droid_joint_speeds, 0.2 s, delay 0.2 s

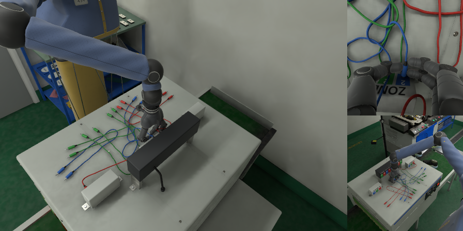R joints 103 31 -120 91 -66 8 58, 850 -205 17, 4 -1 -100, -3 100 -1, 9, tips 0 -16 159, 15 15 161, -15 15 160. Torso joints 933. Base. Camera 1302 -660 887, -41 54 -74, 73 68 9

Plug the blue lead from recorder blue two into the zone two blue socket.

[0.00, 0.00, 0.00, 0.00, 0.00, 0.00, 0.00, 1.00, 0.000, 0.030, -0.009, 0.000, 0.004, -0.006, 0.000, 0.008, -0.004, 0.000, 0.000, 0.000, 0.00]
